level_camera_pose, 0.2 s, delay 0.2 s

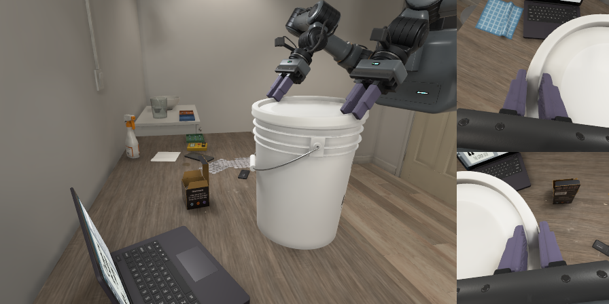R 143 108 826, -57 77 -30, -45 1 89, 21. L 277 109 583, -57 77 -29, -46 -1 89, 21. Base. Camera 489, 0 33 94, 100 0 0
R536527457443577470455501589021 L569527396443577471454499589021 B500500500

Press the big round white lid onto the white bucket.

R536528457440574468454501589000 L569529396440574469453500589000
